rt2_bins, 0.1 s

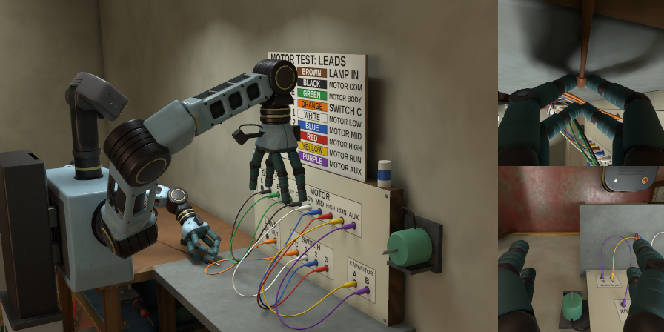R 320 -419 383, 0 0 -100, 0 100 0, 112, tips 19 -66 131, 19 66 131, -19 66 131, -19 -66 131. L 453 220 26, 18 -75 -64, 97 23 0, 8, tips 18 12 129, 19 -11 129, -19 -6 127, -19 6 127. Base. Camera -304 -1501 691, 45 87 -20, 88 -47 -3

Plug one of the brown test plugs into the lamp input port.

0 128 128 128 128 128 128 0 128 128 128 128 128 128 128 128 128 128 128 128 128 128 130 128 128 128 255 128 128 128 128 128 128 128 128 128 128 128 128 128 128 128
